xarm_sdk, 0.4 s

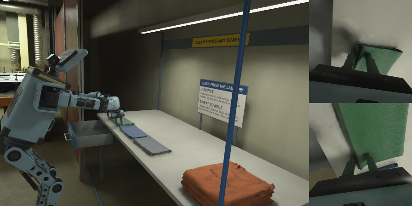R 647 -19 818, 21 -1 -98, 97 -10 21, 33. L 665 197 819, 22 -2 -98, 97 -10 22, 33. Base. Camera -191 -1680 1404, 58 79 -20, 81 -58 6
right.set_servo_cartesian([647.2, -18.5, 817.9, 167.9, -0.4, 84.4])
right.set_gripper_position(252)
left.set_servo_cartesian([665.3, 197.2, 818.6, 167.2, -0.1, 84.3])
left.set_gripper_position(253)
base.move(0.0, 0.0, 0.0)

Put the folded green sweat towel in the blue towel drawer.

right.set_servo_cartesian([651.4, -18.7, 816.5, 167.7, -0.4, 84.4])
right.set_gripper_position(170)
left.set_servo_cartesian([669.9, 197.3, 818.0, 167.4, 0.0, 84.3])
left.set_gripper_position(163)
